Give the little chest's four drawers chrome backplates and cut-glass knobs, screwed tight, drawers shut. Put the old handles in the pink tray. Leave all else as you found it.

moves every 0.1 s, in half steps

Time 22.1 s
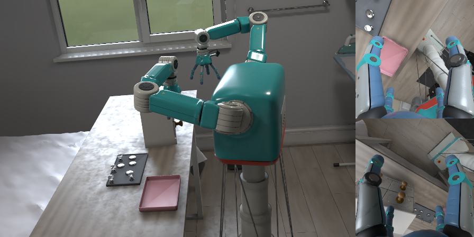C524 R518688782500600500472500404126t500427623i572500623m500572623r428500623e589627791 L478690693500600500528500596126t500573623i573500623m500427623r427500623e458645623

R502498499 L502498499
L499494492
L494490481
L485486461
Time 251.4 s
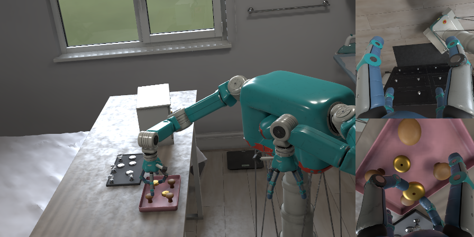C524 R451754645500600500400500507030t500478611i577500622m500521611r417500619e489708710 L568706549501600499441501581126t500573623i573500623m500427623r427500623e634674514

hold
hold
R504506499
R503516497
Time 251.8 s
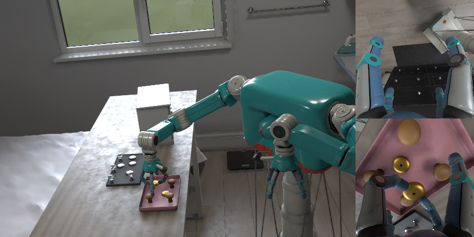C524 R451754644500600500400500507030t500478611i577500622m500521611r417500619e489709710 L568706549501600499441501581126t500573623i573500623m500427623r427500623e634674514

R505528496
R506534498
R506532498
R506526498500502500500
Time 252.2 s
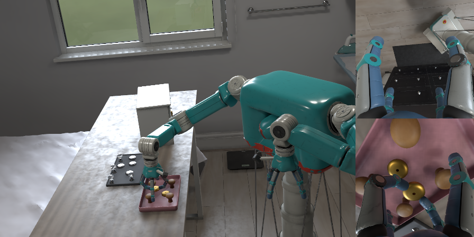C524 R451761644500600500400500507030t500478611i577500622m500521611r417500619e490711709 L568706549501600499441501581126t500573623i573500623m500427623r427500623e634675514

R506522500
R504520501
R504516501
R506510500
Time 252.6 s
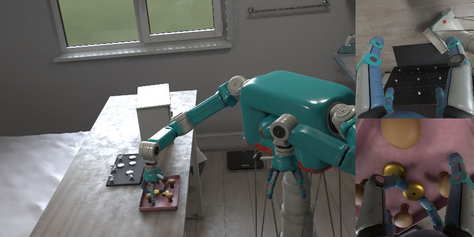C524 R451766644500600500400500508030t500478611i577500621m500521611r417500619e491713708 L568706549501600499441501581126t500573623i573500623m500427623r427500623e634675514

hold
R506504500
hold
hold
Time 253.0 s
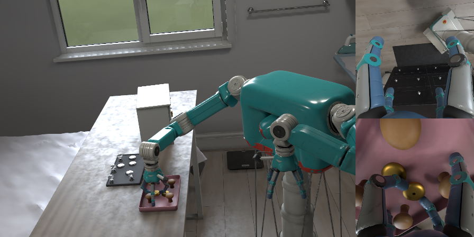C524 R451766644500600499400500508030t500478611i577500621m500521611r417500619e491713709 L569706549501600499441501581126t500573623i573500623m500427623r427500623e634675514

R507498502500500500500
hold
hold
hold
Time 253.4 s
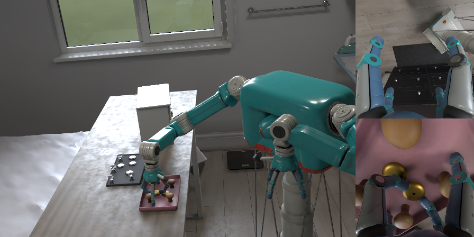C524 R451766644500600499400500508030t500478611i577500621m500521611r417500619e491713709 L568706549501600499441501581126t500573623i573500623m500427623r427500623e634675514

Rt500512493m500483490
Rt500505497m500492496r499500500
Rt500499500i499500500m500501500
Rt500498500i499500500m500502500
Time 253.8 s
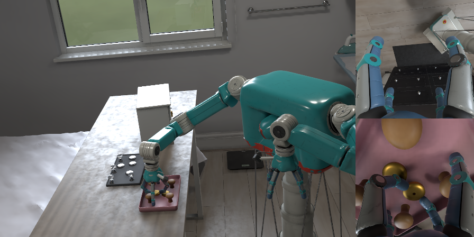C524 R451766644500600499400500508030t500478611i578500621m500521611r417500619e491713709 L569706549501600499441501581126t500573623i573500623m500427623r427500623e634675514

Rt500496500i500500501m500503500
Rt500495500i500500501m500505500r501500501
Rt500494500i505500498m500506500r495500497
Ri511500493m500505500r491500494
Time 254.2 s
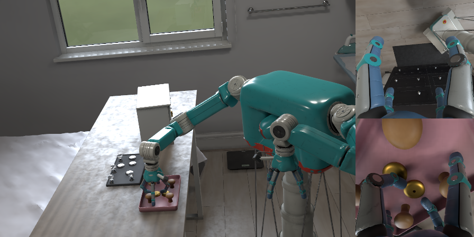C524 R451766644500600499400500508039t500473611i578500621m500525611r416500618e491713709 L569706549501600499441501581126t500573623i573500623m500427623r427500623e634675514

Ri513500491m500504500r494500495
Ri514500489r492500493
Ri510500492
R504494499r492500494
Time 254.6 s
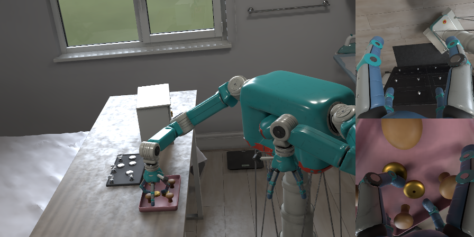C524 R451766644500600499400500508045t500471611i591500613m500529611r411500615e491713709 L568706549501600499441501581126t500573623i573500623m500427623r427500623e634675514

R506488498502500499500r494500495
R506476498
R506464498r497500497
R504464501
